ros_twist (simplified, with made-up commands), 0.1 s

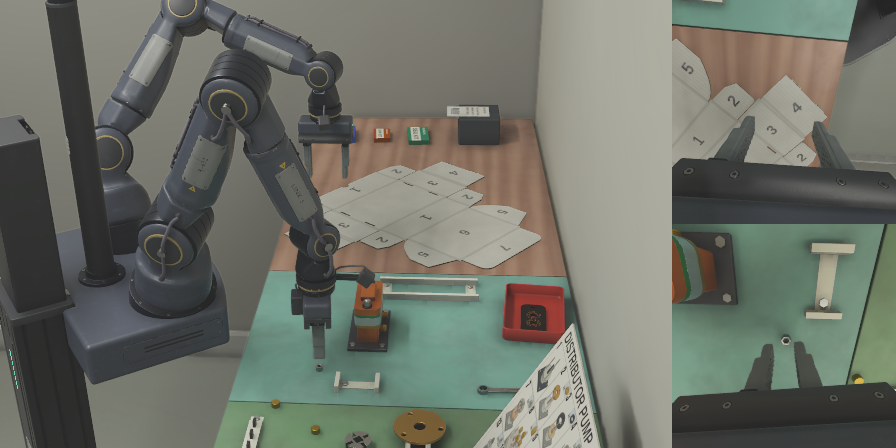R 249 -360 909, 0 1 -100, -47 -88 -1, 23. L 491 42 1043, 0 0 -100, -82 57 0, 65. Base. Camera -436 -1711 1911, 42 79 -45, 87 -49 -3

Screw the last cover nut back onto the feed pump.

right_twist: {linear: {x: -0.004, y: -0.003, z: -0.014}, angular: {x: -0.03, y: 0.05, z: 0.94}}
right_gripper: {position: 0.023}
left_twist: {linear: {x: 0.000, y: 0.000, z: 0.000}, angular: {x: 0.00, y: 0.00, z: 0.00}}
left_gripper: {position: 0.065}
cmd_vel: {linear: {x: 0.000, y: 0.000}, angular: {z: 0.00}}
